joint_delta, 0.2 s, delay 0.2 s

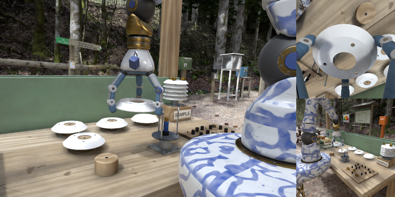R joints -24 8 -1 128 1 44 1, 367 135 153, 0 1 -100, 93 37 1, 116, tips 0 -69 147, 56 31 147, -57 32 147. Torso joints 521. Camera -109 438 266, 80 -57 -16, -58 -82 4

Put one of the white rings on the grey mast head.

R605481434503502519328485t500506501i493496501m507494501
